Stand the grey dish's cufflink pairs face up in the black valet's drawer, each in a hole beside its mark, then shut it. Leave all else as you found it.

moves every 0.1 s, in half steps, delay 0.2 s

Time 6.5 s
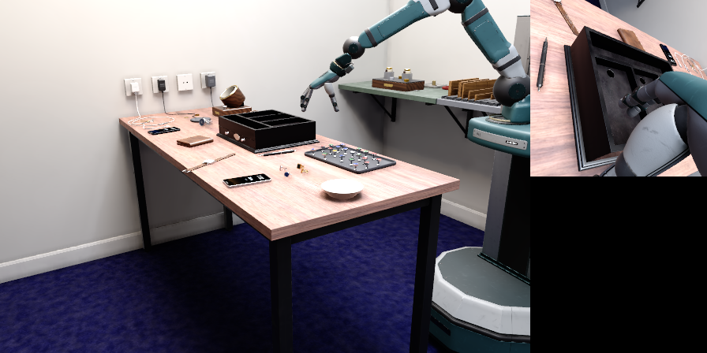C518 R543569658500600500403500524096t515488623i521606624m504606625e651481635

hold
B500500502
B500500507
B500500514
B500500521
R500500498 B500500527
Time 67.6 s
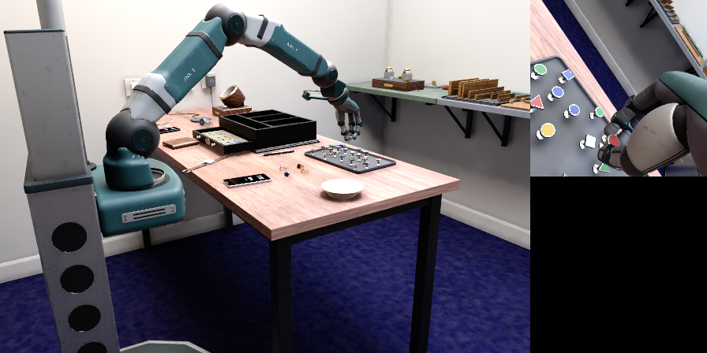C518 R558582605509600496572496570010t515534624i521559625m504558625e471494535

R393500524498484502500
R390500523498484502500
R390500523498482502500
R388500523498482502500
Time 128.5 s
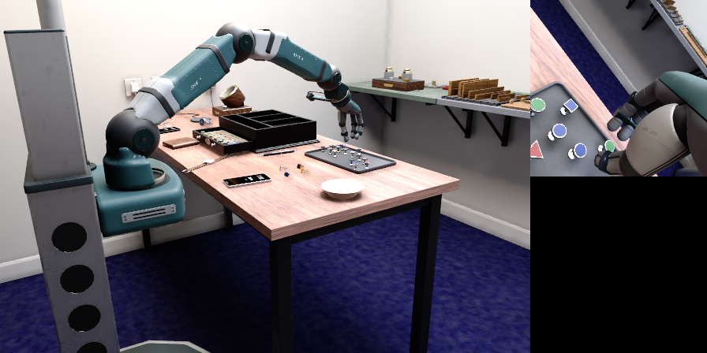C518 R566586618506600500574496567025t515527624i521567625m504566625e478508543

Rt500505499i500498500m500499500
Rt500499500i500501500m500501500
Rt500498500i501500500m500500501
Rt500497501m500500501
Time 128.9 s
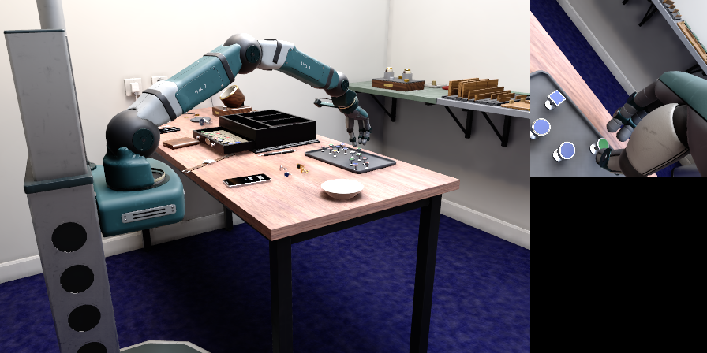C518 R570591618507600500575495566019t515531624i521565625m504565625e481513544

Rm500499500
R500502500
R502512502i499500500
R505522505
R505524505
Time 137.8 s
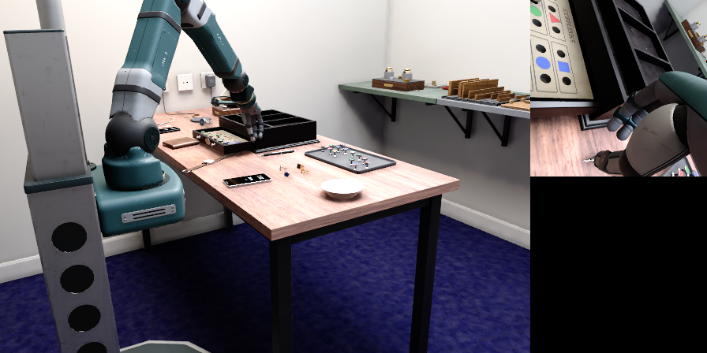C518 R488585625512599501535495594025t515527624i521566625m504566626e441478535

R607500513497508495500
R607500513497508495500
R607500515497506495500
R607500515499506494500
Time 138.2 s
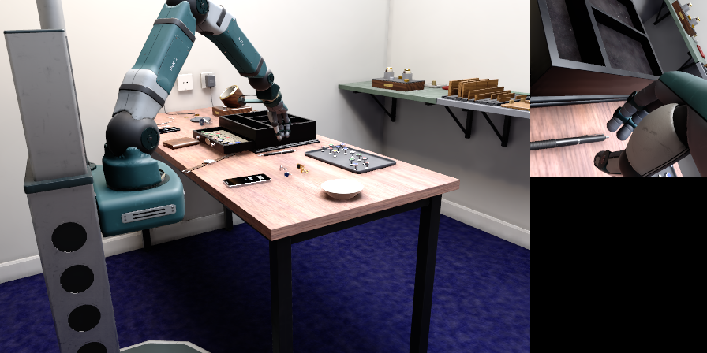C518 R510585627515599497540497591025t515527624i521566625m504566626e451484540

R605500515499506494500
R605500513497504495500t500501500m500499500
R600506512497504495500t500505499i500498500m500498499
R588512512499504496500t500501500i500501500m500499500
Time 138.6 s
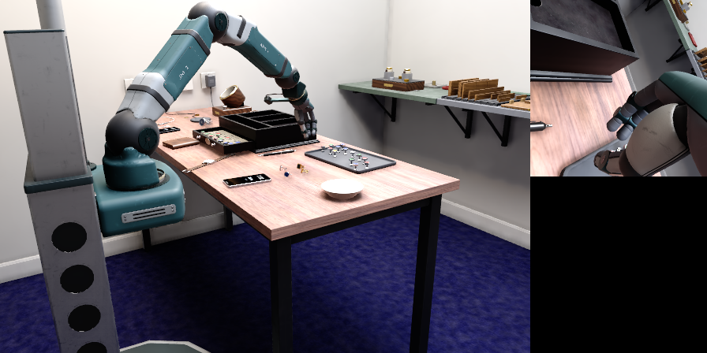C518 R533585631518598494544498590025t515527624i521566625m504566626e461494545

R557522509t500504499i500498499m500498499
R527530503500500498500t500505499i500497499m500498499
R510520498
R504508499
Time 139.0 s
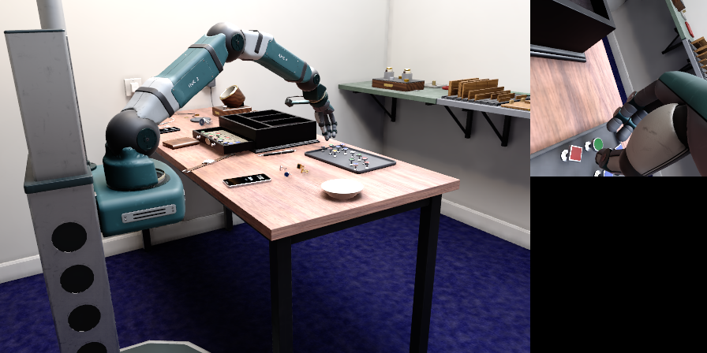C518 R548589633520598491546498589020t515530624i521565625m504564625e471506549

R500502500t500496501i500501501m500501501
Ri500502501
hold
hold
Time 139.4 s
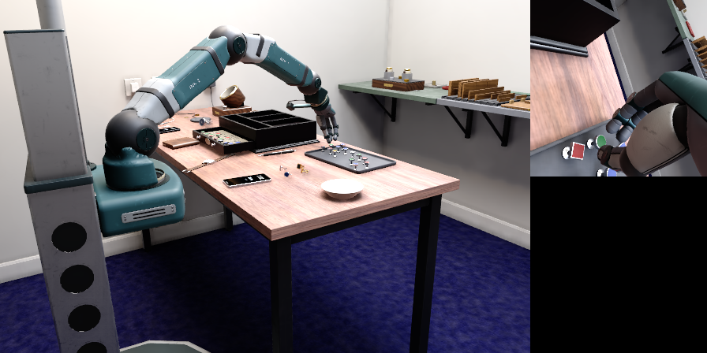C518 R549591633520598491546498589017t515532624i521564625m504564625e472508550

R501510504
R504520507
R503524505
R500520502
R500512500
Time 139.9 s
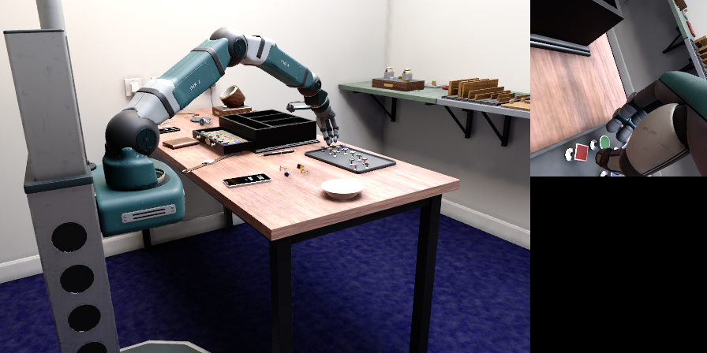C518 R550593634520598491546498589020t515529624i521564625m504564625e472510551

hold
hold
Rt500505500i500496500m500495500
hold
Ri500496500m500495500
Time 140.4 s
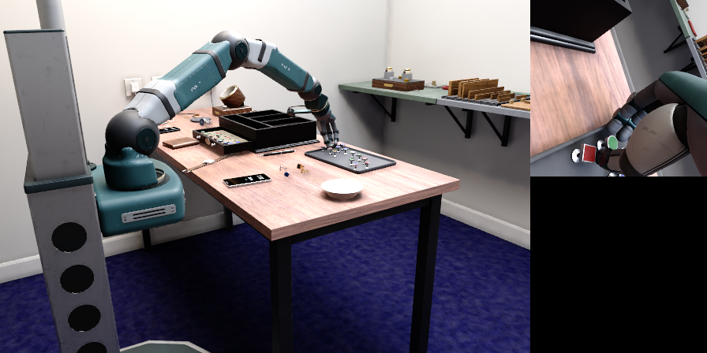C518 R550596634520598492546498589020t515529624i521564625m504564625e473511551

Rt500504500i500495500m500495500
Rt500499500i500495500m500499500
Ri500494500
Ri500493499
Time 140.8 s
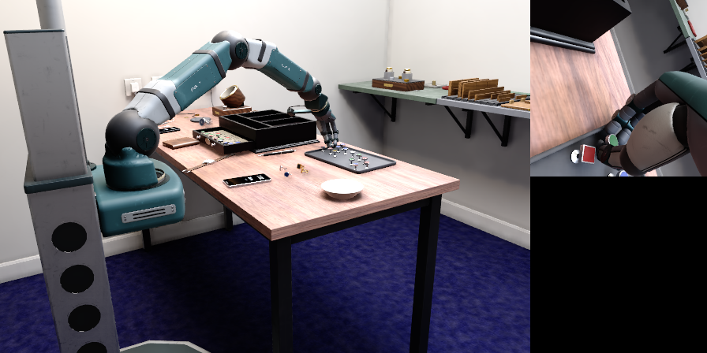C518 R550595634520598492546498589012t516533624i521562626m504559626e473511551

Ri500492499
Rt500503499i500496498m500499499
Rt500505499m500498499
Ri500501500
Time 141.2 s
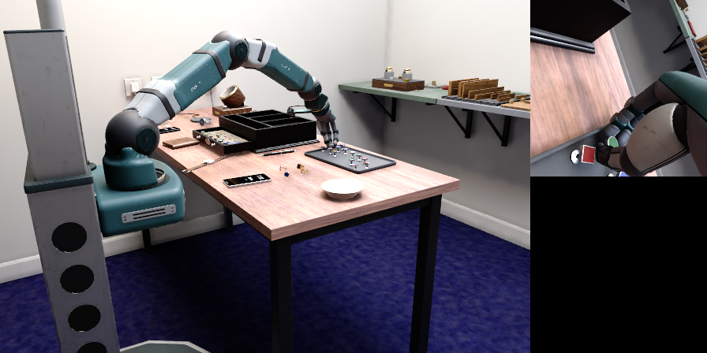C518 R550596634520598492546498589012t515531625i521556626m504559626e473511551

hold
hold
Ri500498499
hold
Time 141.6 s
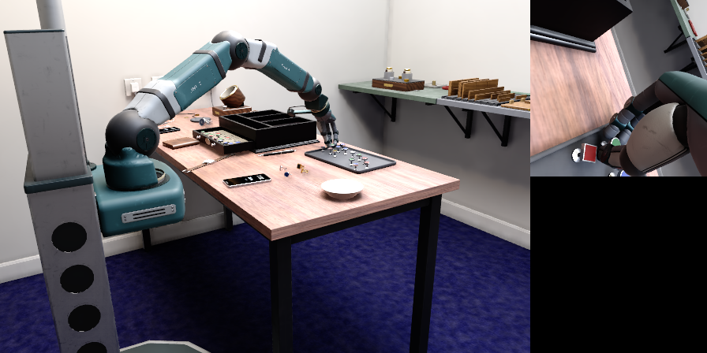C518 R550596634520598492546498589010t516533624i521556626m504559625e473511551

R500494500t500504499i500498499
R500470500
R496444499t500505499m500497499
R470436494500498500500
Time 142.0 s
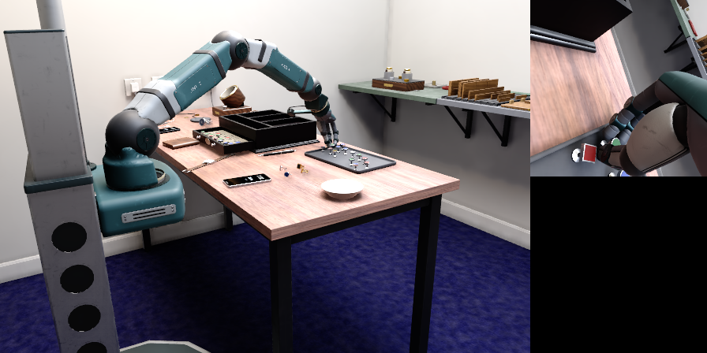C518 R550595634520598492546498589009t516533624i521555625m504559625e473511551

R441444490500494500500
R414464487500490500500
R397488485500488500500
R390500482500488500500i499498500
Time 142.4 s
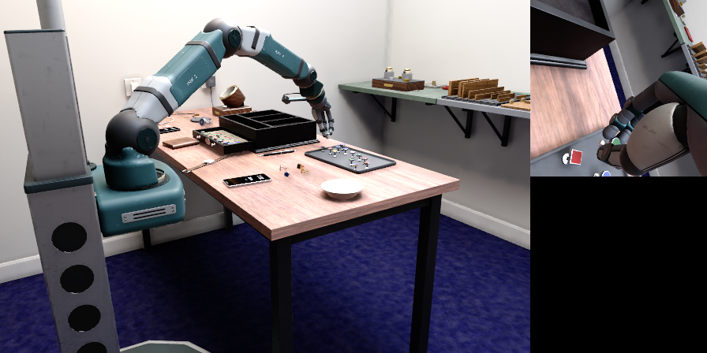C518 R544584633521598492544498590008t516534624i521555625m504559626e468502548

R388500482498488502500
R388498482498486502500t499506498i500497499
R388500482500486500500i500497499m500496499
R388500482500486500500
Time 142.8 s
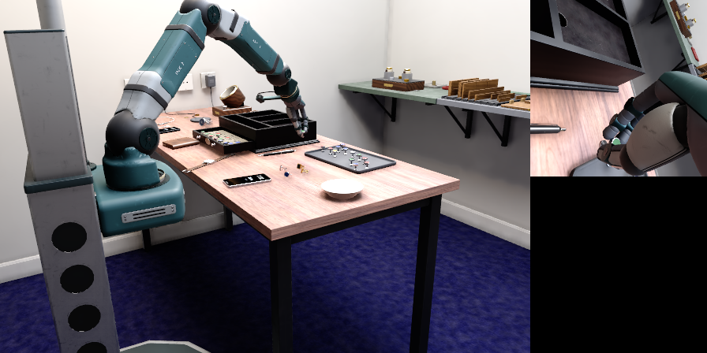C518 R521582629522597494536497593008t516534624i521555625m504559626e456488542

R387500485498484502500
R387500489498482502500
R386500493498482502500
R390500513500480502500
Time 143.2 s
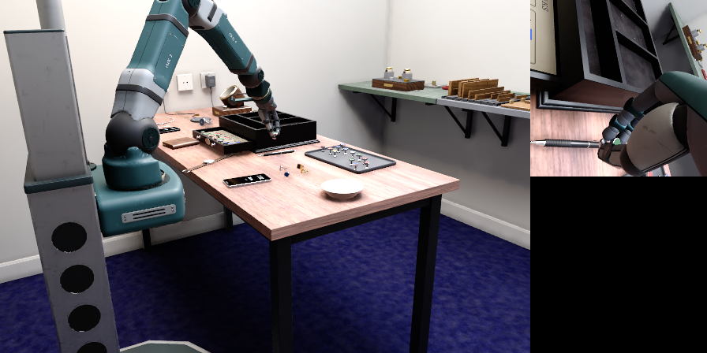C518 R497582625522597497525497597007t515535624i521553625m504560626e445480536

R396500538500478500500
R411502565500480500500
R423500583498482502500
R434500593498484502500i500499500m501495498
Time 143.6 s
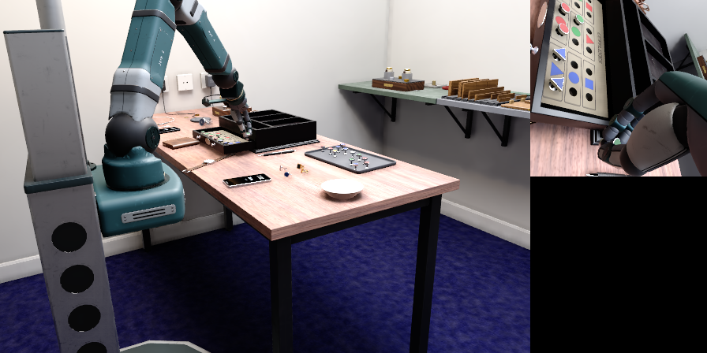C518 R475582628523597500511497599007t515535624i521553625m504560626e437477534

R438500597500484500500
R442504594502486500500
R448510584502488500500
R466524554
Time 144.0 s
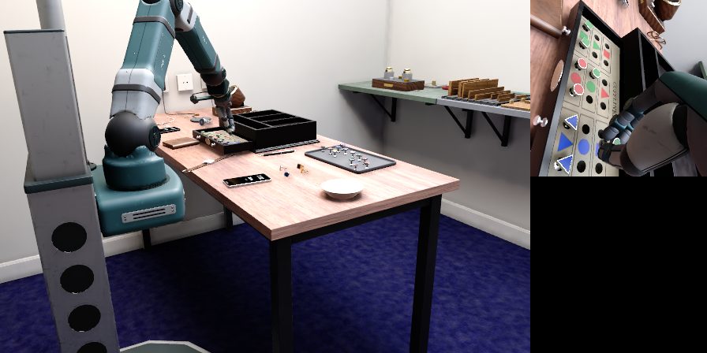C518 R461582647522598502498499600007t515535624i521554625m504560626e434483545

R484534522
R495524503502500500500t499504499i500500499
R498510498t499503500
Rt499503499i500501500
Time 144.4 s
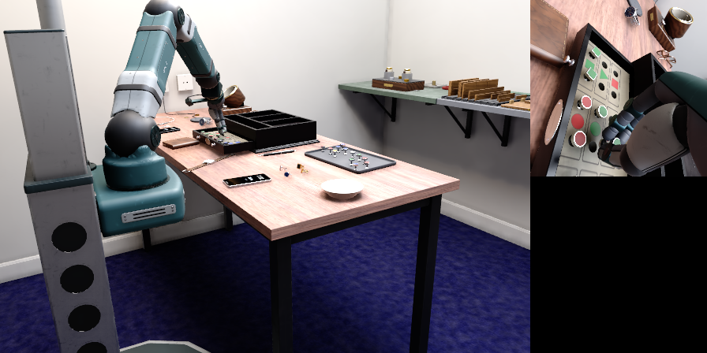C518 R453587659522598503492498600007t515535624i521553625m505560626e433490554

R500500500500500500500m500496498
hold
hold
hold
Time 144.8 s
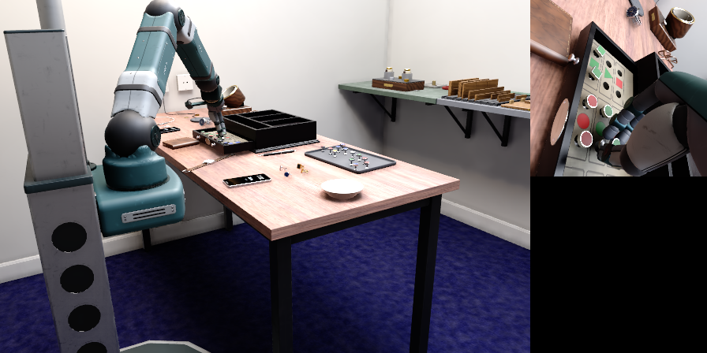C518 R453588659522598504492498600008t515534624i521555625m505559626e433491555

R500504498
R501508496
R501510496
R500508500
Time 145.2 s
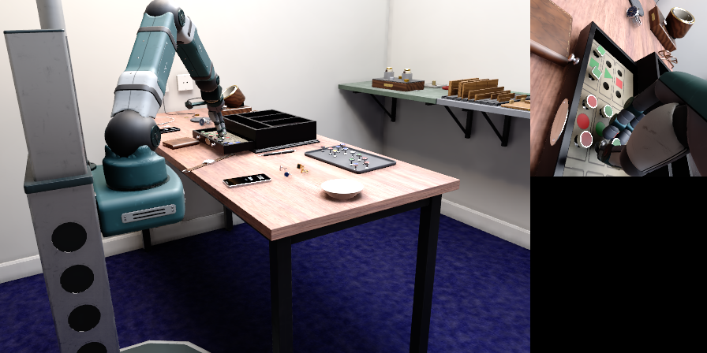C518 R453588659522598504492498600008t515534624i521555625m504559626e433491555

R500506500
Rt500503499i500498499
hold
Rm500499500
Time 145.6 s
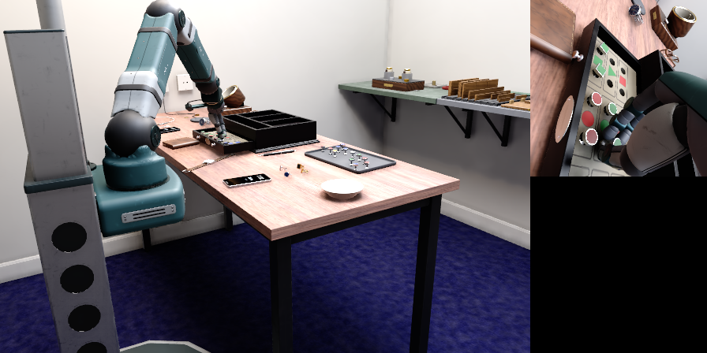C518 R453590659522598504492498600008t515534624i521555625m504559626e433491555

R500494500
R500476500
R505458493m500498499
R519462465502502498500
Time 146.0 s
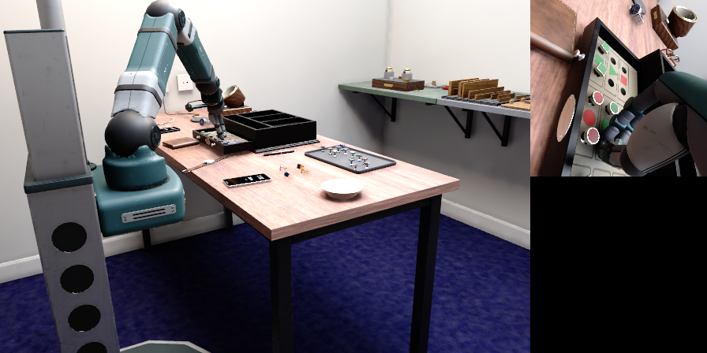C518 R453590658522598504492498600006t515535624i521553624m504559626e433491555

R536478437501504496500
R546492419503506493500
R551498412503506493500
R553500411501506494500
